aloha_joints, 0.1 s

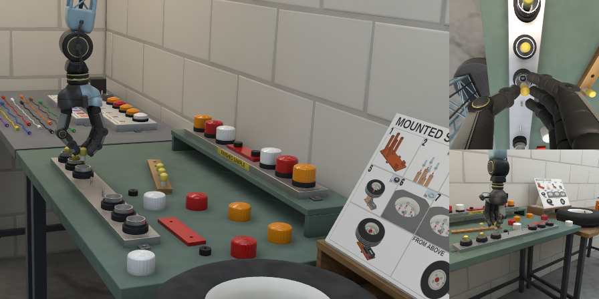R joints -20 72 6 114 44 -11 -7, 515 213 954, 6 -2 -100, 96 -26 6, 15, tips 0 -19 176, 30 14 177, 0 20 179, -30 14 177. Torso joints 935. Camera -478 -1518 1448, 64 73 -24, 76 -65 5
[-0.358, 1.251, 0.104, 1.983, 0.774, -0.198, -0.116, 0.10, 0.000, -0.019, 0.176, 0.030, 0.014, 0.177, 0.000, 0.020, 0.179, -0.030, 0.014, 0.177, 0.935]

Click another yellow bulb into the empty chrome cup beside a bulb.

[-0.354, 1.280, 0.115, 1.976, 0.717, -0.243, -0.062, 0.00, 0.000, -0.016, 0.175, 0.030, 0.015, 0.177, 0.000, 0.013, 0.177, -0.030, 0.014, 0.177, 0.933]
